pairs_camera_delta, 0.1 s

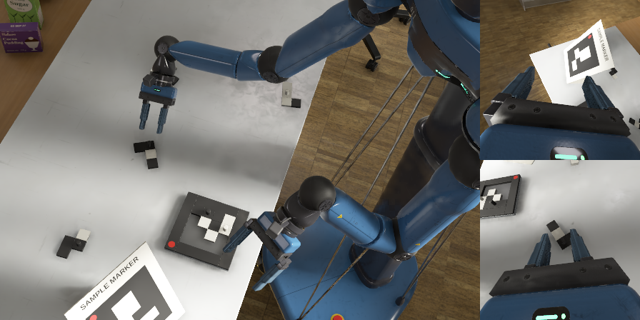R -251 -93 1896, -23 96 14, -97 -24 5, 40. L 10 225 1427, -66 70 27, -60 -71 38, 94. Base. Camera 1662, 8 -52 -85

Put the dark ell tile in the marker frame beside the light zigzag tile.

R: position x=-6 y=-2 z=+7 rotation rx=+0.2 ry=-1.3 rz=-2.1 | L: position x=+0 y=+0 z=+0 | base forward=+0 left=+0 turn_left=+0.0
